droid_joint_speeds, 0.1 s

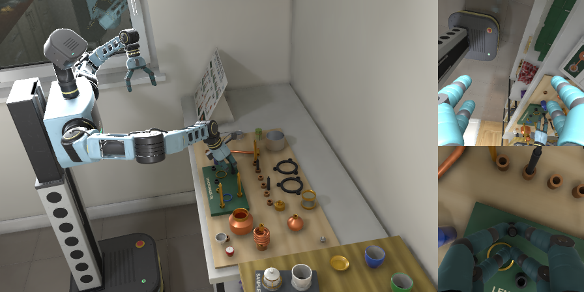R joints 101 37 -117 90 -95 54 -50, 590 -167 66, 35 8 -94, 27 -96 2, 3, tips 18 -8 128, 19 11 130, -19 3 130, -19 -6 130. L joints 148 100 -116 131 -61 104 52, 307 300 257, 5 -34 -94, 99 16 0, 99, tips 19 58 131, 19 -57 131, -19 -57 131, -19 57 131. Torso joints 649. Base. Camera 329 -1493 1110, 14 81 -57, 97 -22 -8

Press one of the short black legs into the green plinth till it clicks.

[0.03, 0.01, 0.01, 0.03, 0.01, 0.03, 0.01, 1.00, 0.000, 0.000, 0.000, 0.000, 0.000, 0.000, 0.000, 0.000, 0.000, 0.000, 0.000, 0.000, 0.01, 0.03, 0.02, 0.02, 0.00, 0.02, 0.01, 0.11, 0.000, 0.000, 0.000, 0.000, 0.000, 0.000, 0.000, 0.000, 0.000, 0.000, 0.000, 0.000, 0.001, 0.000, 0.000, 0.00]
